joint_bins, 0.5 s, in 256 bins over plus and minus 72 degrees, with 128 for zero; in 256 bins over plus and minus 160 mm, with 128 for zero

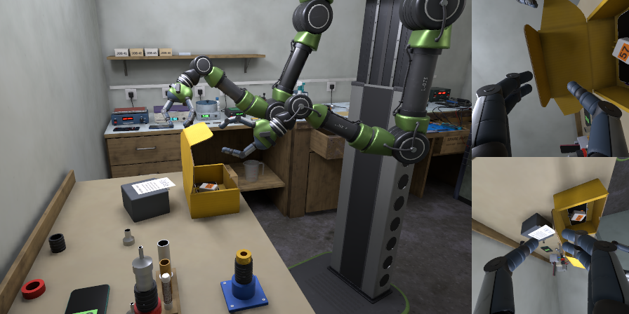R joints 19 15 114 17 -80 -150, 608 -289 220, 30 49 -82, -85 52 0, 36, tips 0 -27 145, 12 26 146, -12 26 147. L joints -35 -6 121 -14 -71 -4, 544 -59 215, 86 -50 -10, 5 27 -96, 55, tips 0 36 146, 12 -35 147, -12 -37 147. Torso joints 652. Base. Camera 980 751 485, -47 -81 -34, -86 50 0

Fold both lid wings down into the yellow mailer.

128 128 128 128 128 128 74 128 128 128 128 128 128 128 128 128 159 142 125 154 123 38 70 128 123 127 128 132 128 128 133 127 128 128 128 128
